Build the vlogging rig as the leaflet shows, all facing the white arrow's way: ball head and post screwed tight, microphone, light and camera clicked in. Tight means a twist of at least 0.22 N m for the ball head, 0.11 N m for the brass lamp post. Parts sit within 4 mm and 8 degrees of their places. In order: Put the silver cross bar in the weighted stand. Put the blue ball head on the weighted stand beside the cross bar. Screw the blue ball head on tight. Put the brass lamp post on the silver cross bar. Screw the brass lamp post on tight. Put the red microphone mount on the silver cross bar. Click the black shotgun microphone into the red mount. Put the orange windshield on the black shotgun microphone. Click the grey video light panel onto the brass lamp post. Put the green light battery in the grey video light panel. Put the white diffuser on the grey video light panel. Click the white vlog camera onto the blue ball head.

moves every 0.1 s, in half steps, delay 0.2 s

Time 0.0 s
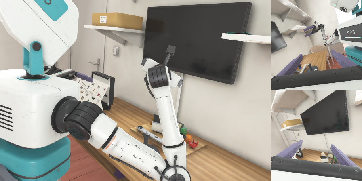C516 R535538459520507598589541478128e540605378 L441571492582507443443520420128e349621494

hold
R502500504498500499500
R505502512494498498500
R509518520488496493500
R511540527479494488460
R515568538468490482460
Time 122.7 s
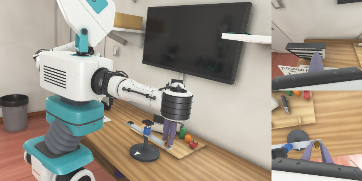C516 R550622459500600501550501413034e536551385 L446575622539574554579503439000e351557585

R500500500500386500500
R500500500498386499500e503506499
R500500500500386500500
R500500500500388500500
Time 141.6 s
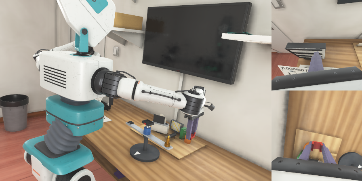C516 R591636506501600501432501426041e562564436 L446575622539574554579503439000e351557585

R427462498499432502500e499482484
R426468500499432502500
R427472498499432502500
R428474499499432502500
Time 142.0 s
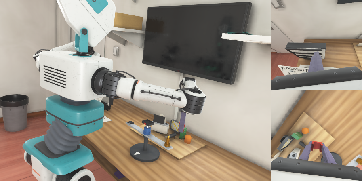C516 R575626506501600501477501403041e562561431 L446575622539574554579503439000e351557585

R428476499499432502500
R426480500499432502500
R426482500500434500500
R426484500500434500500
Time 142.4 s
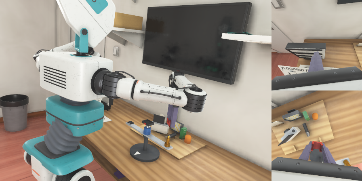C516 R560620506500600500528500404041e562559430 L446575622539574554579503439000e352557585

R426486500499432502500
R426490500499432502500
R428490499499434502500e503492524
R427492498499434502500
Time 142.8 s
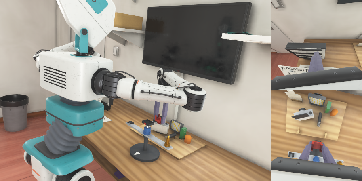C516 R543616505500600500572500431041e562559433 L446575622539574554579503439000e352557585

R426494500499432502500
R428496501500432500500
R431498502500434500500
R432500501499434502500
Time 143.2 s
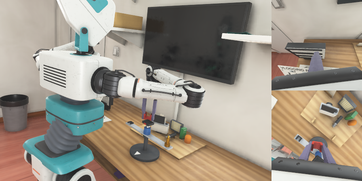C516 R527615505500600500597500475041e563558440 L446575622539574554579503439000e351557585

R432502501499434502500
R434504502501434503500e496502552
R442508504499440502500e493500553 Le504504502
R453510505500448500500
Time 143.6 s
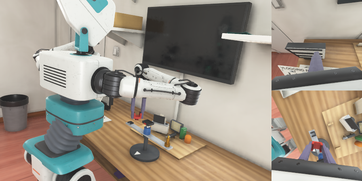C516 R512615505500600500597500525041e563559452 L446575622539574554579503439000e351557585

R464516508502462501500
R477522510501478503500
R497522514499490502500
R510520514
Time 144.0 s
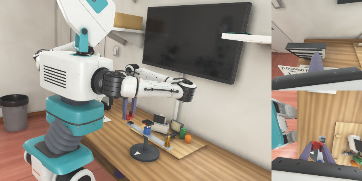C516 R501617507500600500580500561041e561560462 L446575622539574554579503439000e351557585

R509512509
R504504502
R502500501501500498500
hold
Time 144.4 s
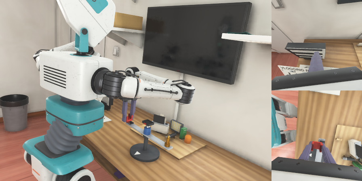C516 R502621509499600500577501564041e561563463 L446575622539574554579503439000e351557585

hold
hold
R500502500
R499504502
R499506502
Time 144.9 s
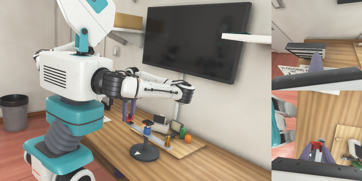C516 R502621509500600500577500564041e561563463 L446575622539574554579503439000e351557585

R499506502
R499506502
R500508500
R500510500
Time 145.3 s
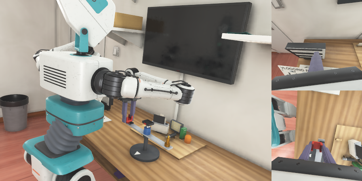C516 R502622510500600500577500564041e560563463 L446575622539574554579503439000e351557585

R500510500
R500506500
hold
R500500500
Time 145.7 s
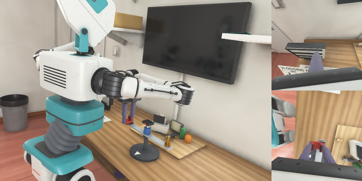C516 R502624510500600500577500564041e560564463 L446575622539574554579503439000e351557585

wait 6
R503500504499502497500
R505500507
R507500508
R508500506
R509500505
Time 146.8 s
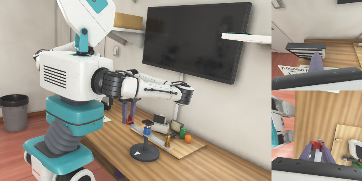C516 R503624511501600499577499564041e560564464 L446575622539574554579503439000e351557585

R508500506
R508500506
R506500505
R506500505
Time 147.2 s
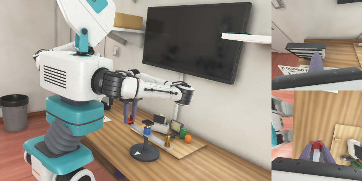C516 R504624512501600499577499564041e560564464 L446575622539574554579503439000e351557585

R508500506
R508500506
R506500505
hold
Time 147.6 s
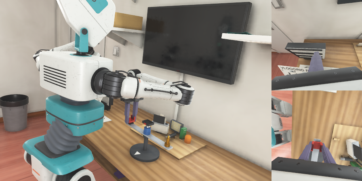C516 R506624513501600499577499564041e560564463 L446575622539574554579503439000e351557585

hold
R503500504501500498516
hold
hold
hold
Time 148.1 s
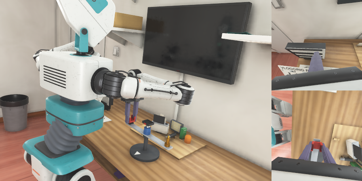C516 R506624513501600499577500564041e560564463 L446575622539574554579503439000e351557585

R502500501
hold
hold
R500480500
R500454500
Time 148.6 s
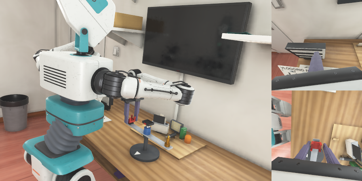C516 R507624514501600499577499564057e560564463 L446575622539574554579503439000e351557585

R502444501
R504450502
R516462504504500497500
R531472509508500493540
